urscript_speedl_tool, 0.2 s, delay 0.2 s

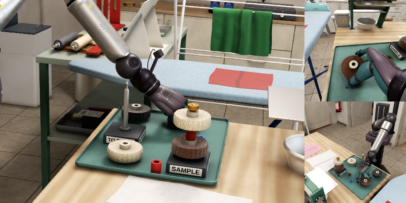R 119 550 1443, 34 83 44, 79 0 -61, 96, tips 15 -12 123, 23 106 124, 6 106 125, -10 40 66, -22 39 60. Camera 587, 2 33 94, 100 -5 0

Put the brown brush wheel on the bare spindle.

speedl(in_tool([-0.001, 0.001, 0.001, 0.00, 0.00, 0.00]), a=5)
rq_move(22)
set_thumb([0.000, 0.016, 0.001])
set_index([0.005, -0.014, 0.002])
set_middle([0.000, -0.013, 0.000])
set_ring([0.000, 0.000, 0.000])
set_little([0.000, 0.000, 0.000])
